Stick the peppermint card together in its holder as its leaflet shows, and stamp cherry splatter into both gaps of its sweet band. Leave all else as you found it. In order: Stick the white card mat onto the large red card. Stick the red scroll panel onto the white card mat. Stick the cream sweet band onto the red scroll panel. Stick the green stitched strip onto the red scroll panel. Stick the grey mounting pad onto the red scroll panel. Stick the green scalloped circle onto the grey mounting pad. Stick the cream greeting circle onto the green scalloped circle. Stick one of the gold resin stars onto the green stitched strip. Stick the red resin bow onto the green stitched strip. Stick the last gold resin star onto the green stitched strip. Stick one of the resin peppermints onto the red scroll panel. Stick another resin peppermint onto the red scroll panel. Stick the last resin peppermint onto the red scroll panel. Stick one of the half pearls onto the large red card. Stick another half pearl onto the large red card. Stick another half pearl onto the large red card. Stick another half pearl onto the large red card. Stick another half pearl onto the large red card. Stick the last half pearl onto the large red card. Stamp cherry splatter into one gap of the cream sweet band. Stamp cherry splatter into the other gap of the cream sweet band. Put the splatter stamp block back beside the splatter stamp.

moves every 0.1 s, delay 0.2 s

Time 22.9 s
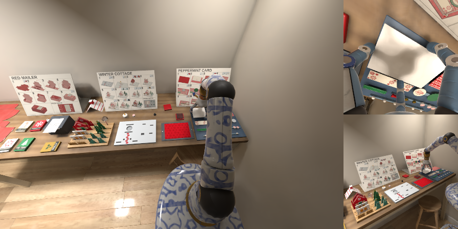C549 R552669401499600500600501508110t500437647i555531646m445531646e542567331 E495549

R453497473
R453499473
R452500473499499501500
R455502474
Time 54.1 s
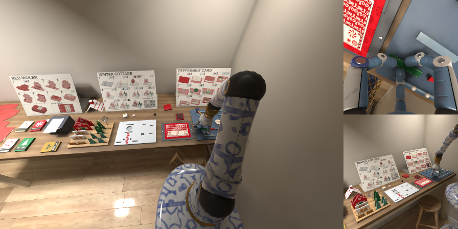C549 R549673364486599499599514508018t500484632i516508633m486507632e548549313 E495549

R456493501
R451497502
R450499501500500501500
R449501501e482501502
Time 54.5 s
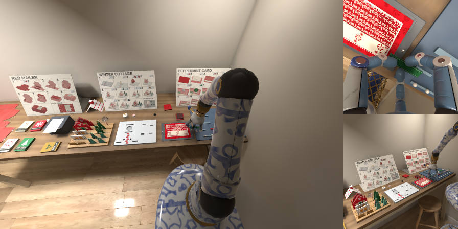C549 R533669364486599499599514508018t500484632i516508633m486507632e541546311 E495549

R450502501
R452506501
R458509501
R469510500
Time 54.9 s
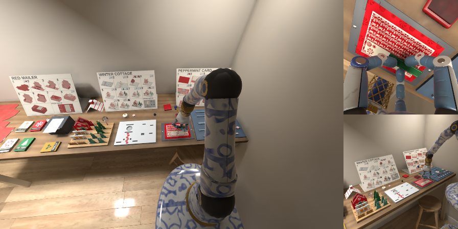C549 R511670365486599499599514508018t500484632i516508633m486507632e532547312 E495549

R480510500
R490506500
hold
hold
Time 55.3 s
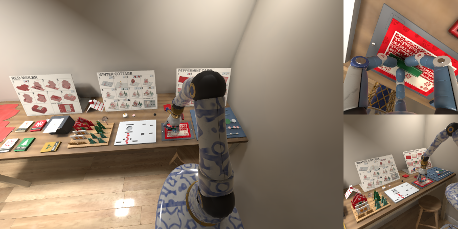C549 R499674365486599499599514508018t500484632i516508633m486507632e524550315 E495549

R501500500
hold
R501502499500497500500
R501504499500495500500
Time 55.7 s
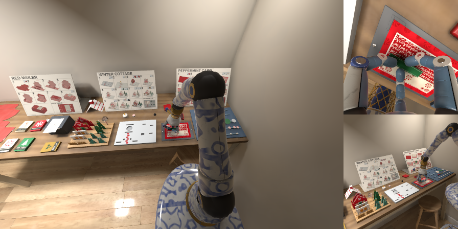C549 R499675365485599499599515508018t500484632i516508633m486507632e524550315 E495549

R501504499500496500500
R500503500500498499500
R499503500500500494500
R499503500501500489500
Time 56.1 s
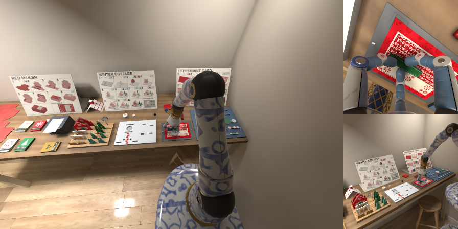C549 R499676364486599498598515513018t500484632i516508633m486507632e524551316 E495549

R498502500502500487500
R499501500502500487500
R499501500501500491500
R499502500
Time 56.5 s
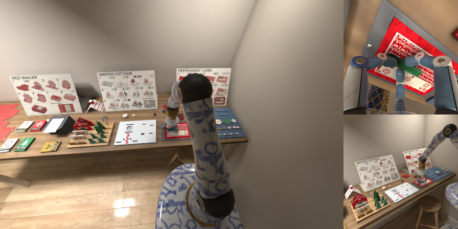C549 R499677364501600500599499513018t500484632i516508633m486507632e516552315 E495549

R500502500
hold
R500502500
hold
R501502500t500498501i499500499m501500499
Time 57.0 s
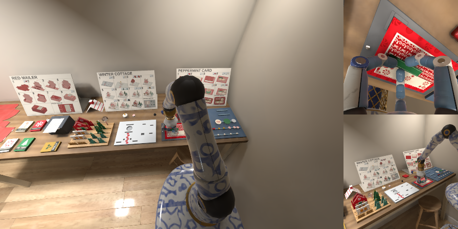C549 R499678365506600500599494513018t500484630i516508632m485507632e510553314 E495549

Rt500497502i501501500m499501500
Rt500496502i502502500m497503500
Rt500495502
Rt500495503m496503501
Rt500494504m497503501
R501502500m497503501
R502502500t500495503
R502502500t500495504m498502501
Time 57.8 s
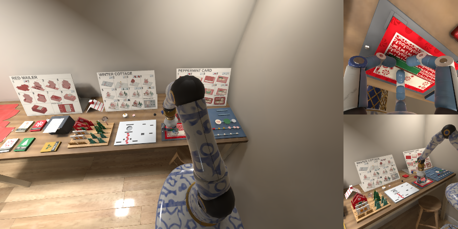C549 R500678365506600500599494513023t500481631i518510632m483510632e510553314 E495549

R502502500t500495504
R502503500
R501503500m501500500
R501499500m501499500
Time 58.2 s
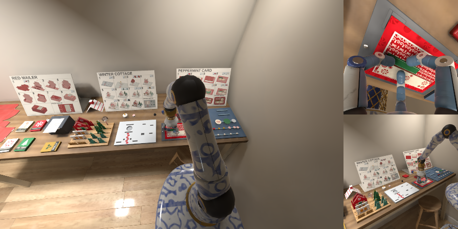C549 R500678365506600501599494513027t500479632i518510632m481512633e511553314 E495549

R501496500
R500497500t500498503
Rt500500501
Rt500503498
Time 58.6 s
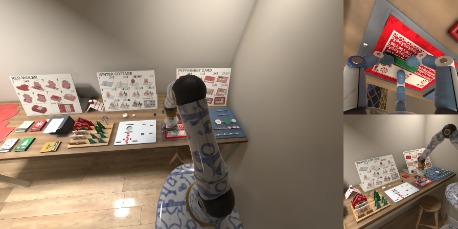C549 R501676365506600500599494513028t500476635i518510632m482511633e511552314 E495549

Rt500503497
Rt500505498i498499500m502498500
R501500500500500501500t500506499i496498500m504497500
R502500500500500503500m504497500
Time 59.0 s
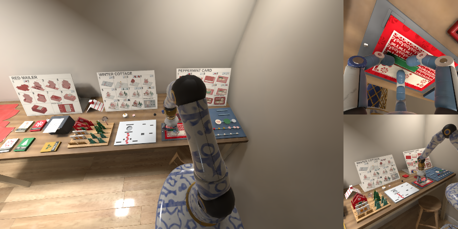C549 R500676365506600500599494513026t500479633i518510632m482511633e511552313 E495549

R502499500500500503500t500504500i496498500m505498500
R502499500500500503500t500504500i496497500m505498500
R501500499499500503500t500504500i496497500m505498500
R502501500499500503500t500504500i496497500m505497500
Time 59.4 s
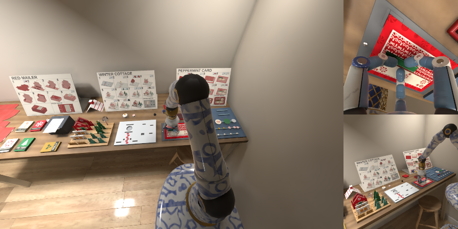C549 R501676365503600500599497513015t500485633i513508632m487508633e513552314 E495549

R502503500t500504500i496498500m504497500
R501504499t500505500i496498500m505497500
R500504500t500505500i495498500m505497500
R500504500t500505500i495498500
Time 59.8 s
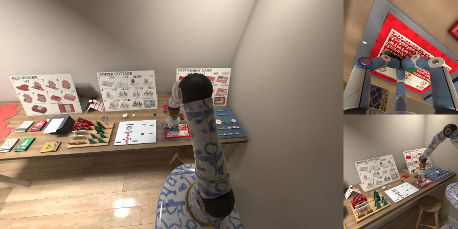C549 R502677364500600500599500513003t500490633i509505633m492504633e516552315 E495549

Rt500507495i491495493m509495493
Rt500514489i482490483m518489483
R500505500t500519483i476486474m525486473
Rt500518485i477487476m523487476
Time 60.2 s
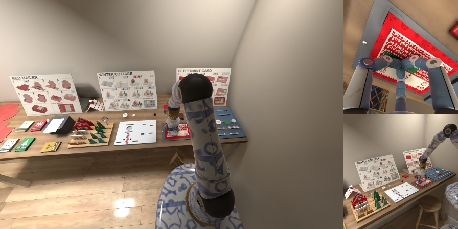C549 R501677365500600500599500513000t500493633i507504633m494504633e516552315 E495549

R500502500
R500498500
R500493500t500517486i478487477
R504485501t500509491i486492485m515491485
R511480502t500494498i502501496m498501496
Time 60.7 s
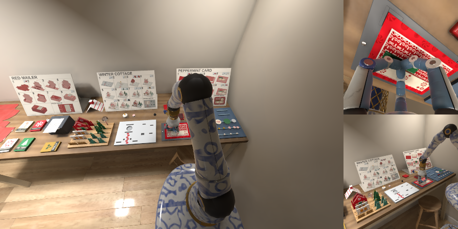C549 R502677364500600500599500513000t500494632i506503632m495503632e516552315 E495549

R527484504500501500500t500483501i515508501m485509501
R542489507500501499500t500482502i516510502m484510502
R551494509500501499500
R555498509500501499500
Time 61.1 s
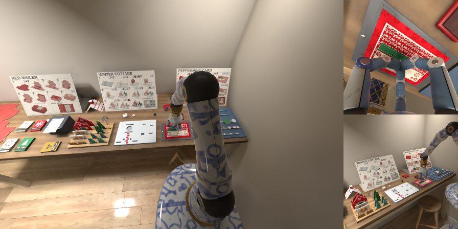C549 R507671366500600500599500513006t500487631i509505630m492505629e520548312 E495549

R556500509t500499500
R555500509500501499500
R555500509e527504506
R555500509500501499500e527506506
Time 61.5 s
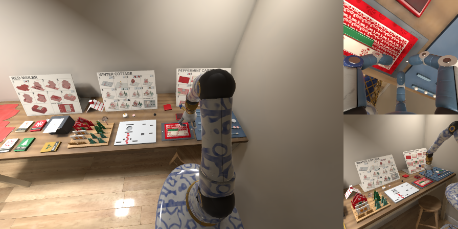C549 R531669369500600500599500512034t500475633i522513633m479513632e530548313 E495549

R555500509500501498500e525507507
R554499509500501498500e524508507
R555500509
R555500509501501499500
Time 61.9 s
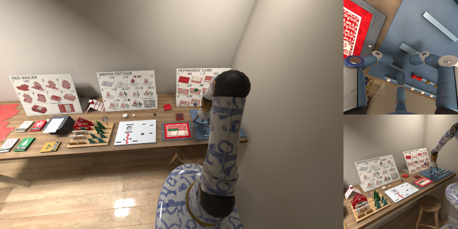C549 R554669373502600500599498510034t500475633i522513633m479513632e541550316 E495549

R555500508
R555500508500501499500
R555500509
R554500509
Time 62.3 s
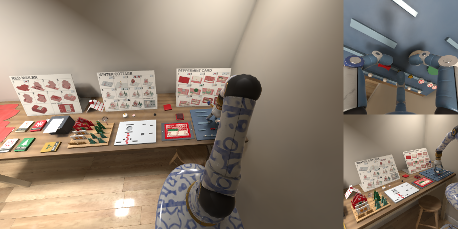C549 R579669377502600500600498509034t500475633i522513633m479513632e553556319 E495549

R552502509501500499500
R548504508
R538505506
R526505504
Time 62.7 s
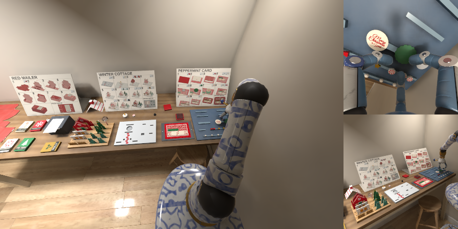C549 R602670382503600499600497508034t500475633i522513633m479513632e565565322 E495549

R512503502
R503501500
hold
R500499500500500499500
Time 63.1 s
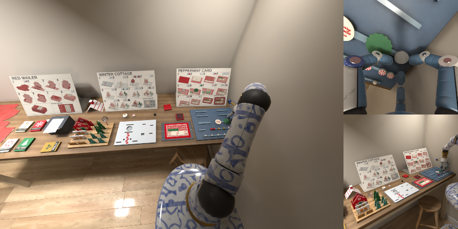C549 R614672383503600500600497508034t500475633i522513633m479513632e571572324 E495549

R500501501
R499505501
R499508501
R499509501
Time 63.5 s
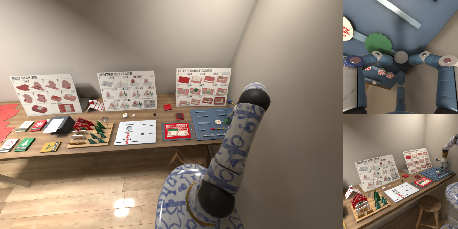C549 R615672383504600500600496508034t500475633i522513633m479513632e571572324 E495549

R499509501t500504500i498498500m502498500
R500506500t500506500i496497500m504497500
R500502500i496497500
R500501500t500499500i499500500m501500500
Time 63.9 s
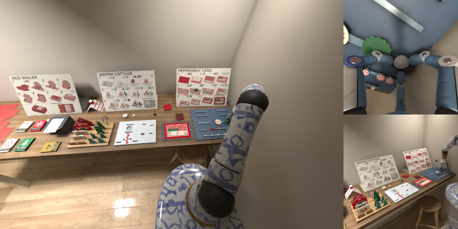C549 R614676384504600500600496508033t500476633i522513633m479512632e571574325 E495549

Rt500500499i497499498m502499498
hold
Rt500501500m502499499
hold
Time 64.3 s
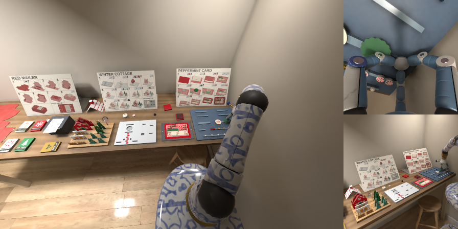C549 R614676384504600500600496508027t500479632i519511632m482510632e572574325 E495549

hold
R499496500
R497491499
R490486498
R481485497
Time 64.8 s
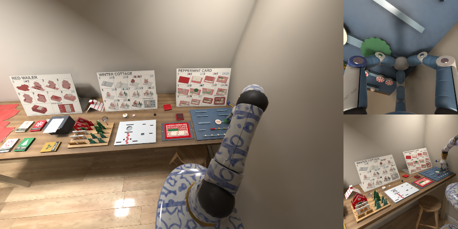C549 R614676384504600500600496508026t500480632i519511632m482510632e571574325 E495549

R467488496t500501499
R456493494
R450497493500500501500
R449499493
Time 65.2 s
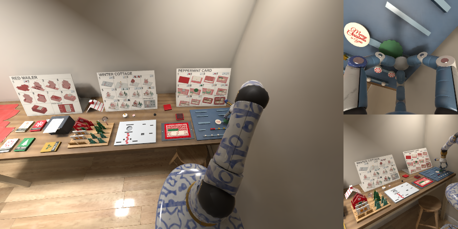C549 R605670383504600500600496508026t500480632i519511632m482510632e566566323 E495549

R449499493
R449499493499500502500
R449500492e481488493
R449500493m503499499
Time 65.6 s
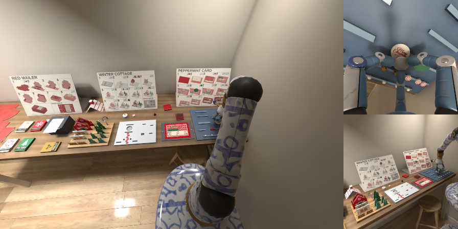C549 R583669380504600501600496508026t500480632i519511632m482510632e554557320 E495549

R449500493500500501500
R450500493
R450500492
R449500493499500502500
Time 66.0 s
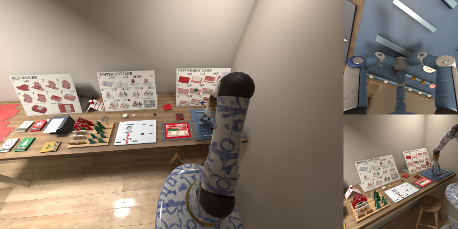C549 R561669376502600501600498508026t500480632i519511632m482510632e544552318 E495549

R449501493
R450502493
R452505493500500501500i498499499
R457508494
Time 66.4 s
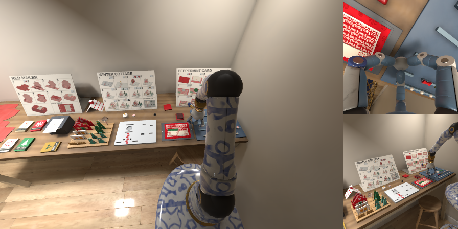C549 R539670373501600500600499508026t500480632i519511632m482510632e534550315 E495549

R469510495500500502500
R480510497
R491507499
R497502500
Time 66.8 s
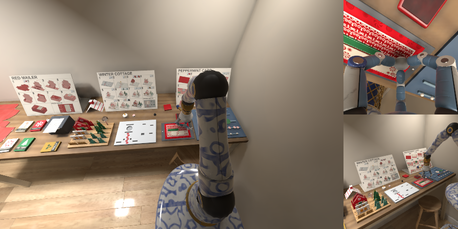C549 R521673370500600500600500508026t500480632i519511632m482510632e525550315 E495549

hold
hold
R500503500
R500505501m503499498
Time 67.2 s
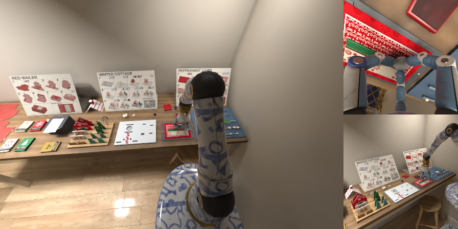C549 R518674370499600500600501508026t500480632i519511632m482510632e524551316 E495549

R500506501
R500505500
R500503500i498499500
R500502500m502499499
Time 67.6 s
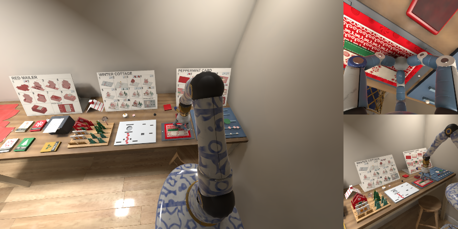C549 R518676370499600500600501508026t500480632i519511632m482510632e524552317 E495549

Ri499500500m501500500
Rt500499500i500500499m499500500
Rt500498500i501501499m498501500
Rt500497500i502501499
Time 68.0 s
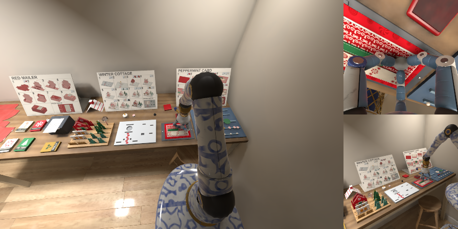C549 R518677370499600500600501508026t500480632i519510633m482511632e524553318 E495549

Rt500497500i502502500m497502500
hold
Rt500498501
hold
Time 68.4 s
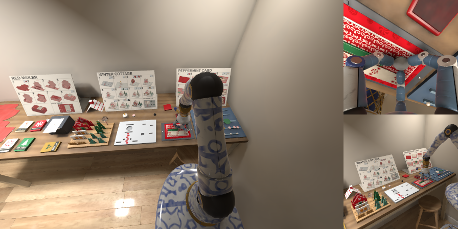C549 R518677370499600500600501508032t500476632i521512632m480512632e524553318 E495549

hold
R500497500
R500495500t500504500i498499501m502499501
R500496500t500509500i493496501m507496501
Ri493495500m508495500
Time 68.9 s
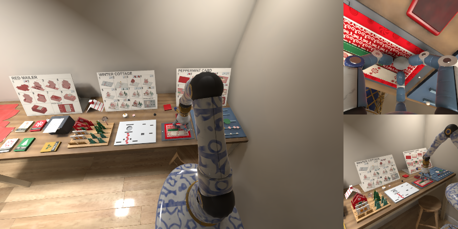C549 R518677370499600500600501508034t500475633i521512632m479513632e524552318 E495549

Rt500504497i494496496m506496496
Rt500499500i498499500m502499500
Rt500502501i497498501m503498501
hold
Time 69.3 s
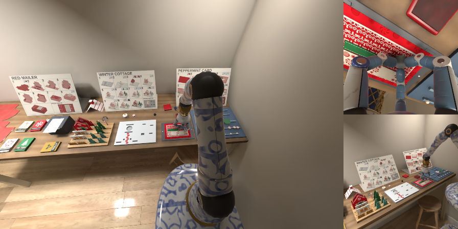C549 R518676370499600500600501508017t500483631i514508631m486508631e524552317 E495549

Rt500504500
Rt500507495i490495493m510494493
Rt500502500i499500500m501500500
hold
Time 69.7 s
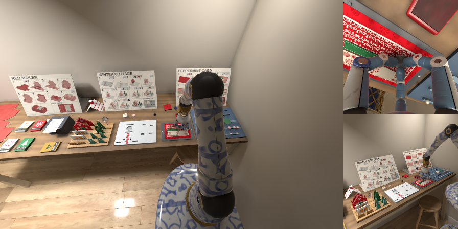C549 R518676370499600500600501508011t500486633i512506633m489506633e524552317 E495549

Rt500498502
Rm498501501
hold
R500500500
R500502500
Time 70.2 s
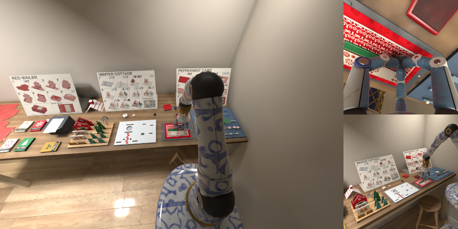C549 R518676370499600500600501508009t500487632i511506633m489506633e524552317 E495549

R500504500
R500505500
R500504500
R500504500
hold
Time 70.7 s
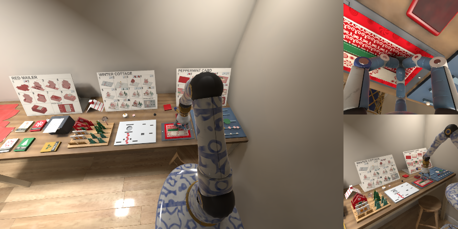C549 R518677370499600500600501508009t500487632i511506632m489506632e524553318 E495549

Rt500499501i501501501
Rm499501501
R500503500
R500498500m499501502
R500493500t500495502i505503502m496503502
R504486500499498500500t500490501i509505501m492505501
R510482501500495499500t500486501i512507500m488507500
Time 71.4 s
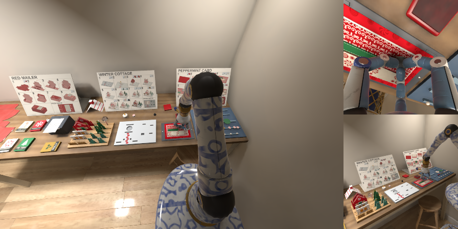C549 R518676370499600500600501508011t500487633i511507633m488507633e524552318 E495549

R525485504500493500500t500485501i514508501m486508501
R540491506500492500500t500489502i511506502m489506502
R549495508500492500500t500494501
R551498508500492500500e530503504
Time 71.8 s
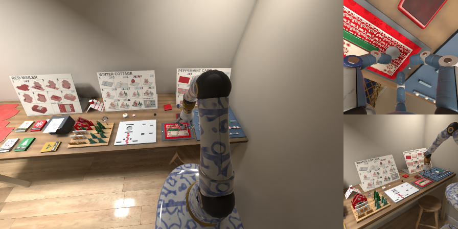C549 R526670372499600500599501516042t500470634i525515634m475515634e527550315 E495549

R552499508500492500500
R553500507500492499500
R552500507500492499500
R552500508500492500500
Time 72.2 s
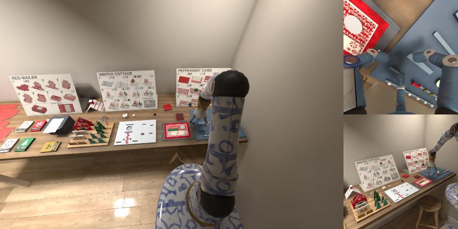C549 R548669375499600500596501528051t500467635i529517635m471517635e540551316 E495549

R552500508500492500500
R552500508500492499500
R552500507500492499500
R552501507501492499500
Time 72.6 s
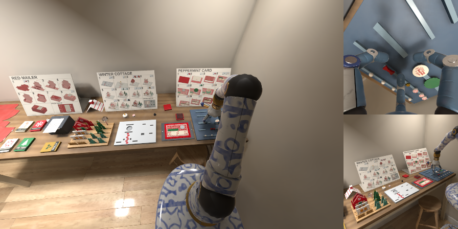C549 R571669379499600499592501540051t500467635i529517635m471517635e552555318 E495549

R549503507501492500500
R545504507500492500500
R534505506500493499500
R523505503501495499500
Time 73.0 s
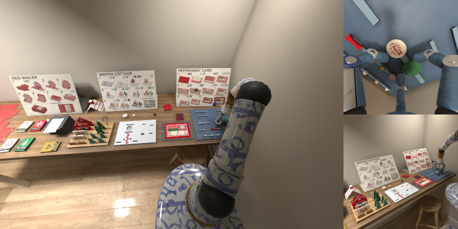C549 R593670382499600499586501551051t500467635i529517635m471517635e563562320 E495549

R512503501501497499500
hold
hold
hold
